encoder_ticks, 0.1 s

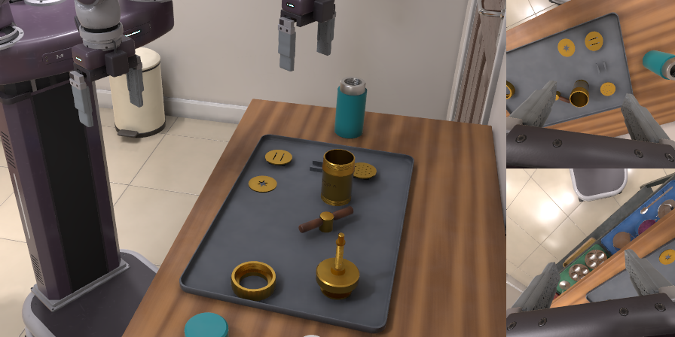R joints -17 9 23 123 0 25 17, 333 -108 220, 0 0 -100, 0 100 0, 94. L joints 5 31 7 93 0 49 -5, 492 223 269, 0 0 -100, 0 100 0, 94. Torso joints 799. Base. Camera 1224 -638 749, -60 59 -55, 70 71 0
1860,2150,2314,3447,2048,2329,2236,94,2100,2396,2130,3106,2048,2609,1996,94,799,0,0,2048

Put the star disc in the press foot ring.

1860,2150,2314,3447,2048,2330,2237,94,2100,2396,2130,3106,2048,2609,1996,94,799,21,-11,2116
